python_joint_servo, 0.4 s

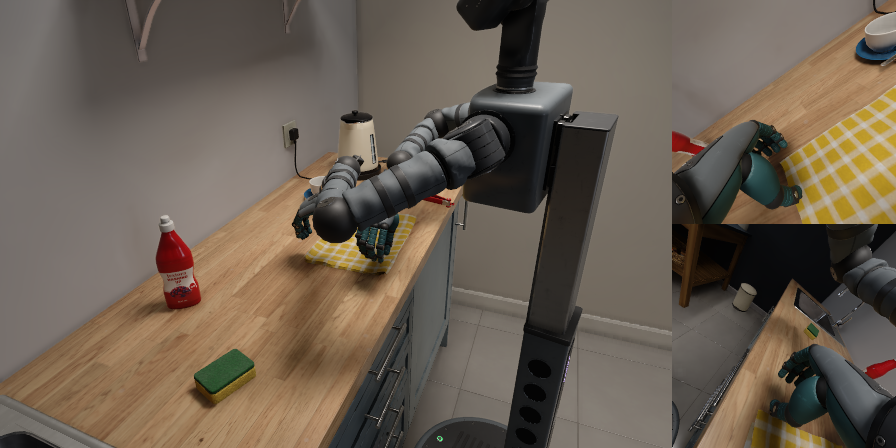R joints 72 16 -99 112 66 -38 3, 269 145 79, -1 16 -99, -11 98 16, 34, tips 15 23 125, 21 71 125, 4 71 125, -13 72 121, -27 74 109. L joints 58 48 -74 116 35 -77 80, 460 134 79, -2 -12 -99, -98 -17 4, 60, tips 15 -9 125, 21 -84 125, 4 -85 125, -12 -85 122, -27 -87 109. Torso joints 845. Camera -202 962 639, 53 -72 -45, -82 -58 -4
right.servo_j([1.254, 0.281, -1.724, 1.950, 1.150, -0.664, 0.056])
right.gripper.move(0.034)
right.move_thumb(0.015, 0.023, 0.125)
right.move_index(0.021, 0.071, 0.125)
right.move_middle(0.004, 0.071, 0.125)
right.move_ring(-0.013, 0.072, 0.121)
right.move_little(-0.027, 0.074, 0.109)
left.servo_j([1.013, 0.845, -1.290, 2.028, 0.609, -1.351, 1.395])
left.gripper.move(0.060)
left.move_thumb(0.015, -0.009, 0.125)
left.move_index(0.021, -0.084, 0.125)
left.move_middle(0.004, -0.085, 0.125)
left.move_ring(-0.012, -0.085, 0.122)
left.move_little(-0.027, -0.087, 0.109)
torso.move(0.845)

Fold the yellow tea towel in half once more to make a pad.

right.servo_j([1.265, 0.333, -1.727, 1.976, 1.184, -0.652, 0.017])
right.gripper.move(0.058)
right.move_thumb(0.015, 0.008, 0.125)
right.move_index(0.021, 0.085, 0.125)
right.move_middle(0.004, 0.086, 0.125)
right.move_ring(-0.013, 0.086, 0.121)
right.move_little(-0.027, 0.087, 0.109)
left.servo_j([1.028, 0.824, -1.310, 1.976, 0.629, -1.361, 1.329])
left.move_thumb(0.015, -0.010, 0.125)
